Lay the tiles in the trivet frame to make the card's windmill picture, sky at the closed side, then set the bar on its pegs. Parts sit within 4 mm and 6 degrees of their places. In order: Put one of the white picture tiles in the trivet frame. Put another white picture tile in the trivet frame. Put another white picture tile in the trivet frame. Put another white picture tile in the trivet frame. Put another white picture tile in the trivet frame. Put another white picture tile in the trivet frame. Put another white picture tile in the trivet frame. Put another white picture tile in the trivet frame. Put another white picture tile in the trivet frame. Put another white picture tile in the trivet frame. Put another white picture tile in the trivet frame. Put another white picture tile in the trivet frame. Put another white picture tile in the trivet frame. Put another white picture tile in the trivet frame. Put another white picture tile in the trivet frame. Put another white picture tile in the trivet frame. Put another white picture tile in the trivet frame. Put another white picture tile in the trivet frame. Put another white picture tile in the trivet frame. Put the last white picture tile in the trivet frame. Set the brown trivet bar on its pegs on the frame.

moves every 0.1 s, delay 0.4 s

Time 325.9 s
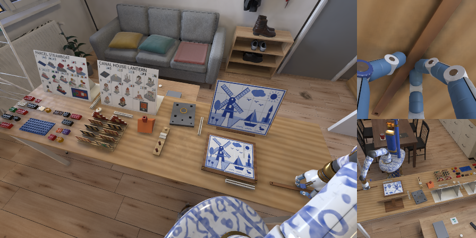C553 R653692288499600494522507597010t500476647i505504645m492504647e604568274 E545554

R441484511502501500500
R435490512502501500500t500506498
R434495513502501500500
R433498513503501500500
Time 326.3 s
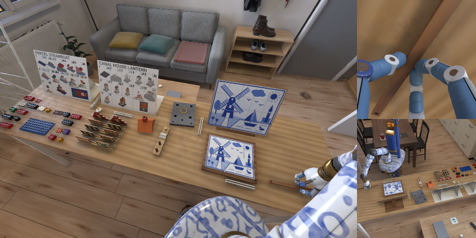C553 R647685289499600494522506597010t500476647i505504645m492504647e598561273 E545554

R433500513503501500500
R433500513503501500500
R433500513503501500500
R434500513503501500500
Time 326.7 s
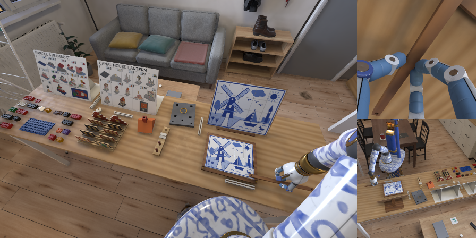C553 R620680295500600498523502597010t500476647i505504646m492504647e582549273 E545554

R440500512
R449502509502501501500
R465506506
R480509504
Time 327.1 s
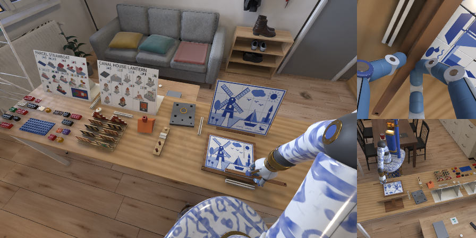C553 R592680300502600502525497597010t500476647i505504646m492505647e567544274 E545554

R491507502
R497503501
hold
hold
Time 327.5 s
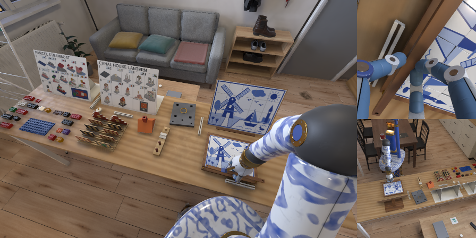C553 R571682305502600505526494596010t500477647i505504646m492505647e556543276 E545554

R500501499
R499503498500499500500
R499504499
R499503500
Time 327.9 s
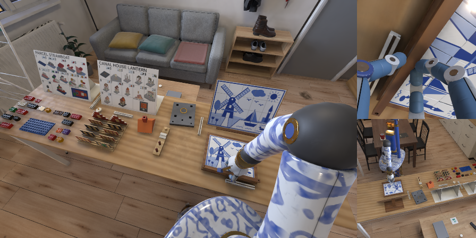C553 R568684305501600505526495596010t500477647i505504646m492505647e555544277 E545554

hold
hold
hold
R500501500
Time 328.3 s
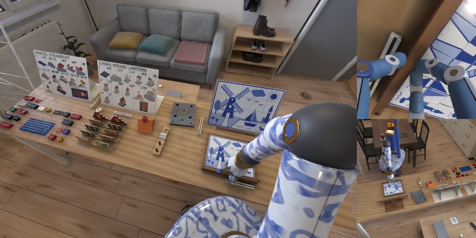C553 R568685305501600505525495597010t500477647i505504646m492505647e556545278 E545554

hold
R500501500
R500502499
hold
R500501500
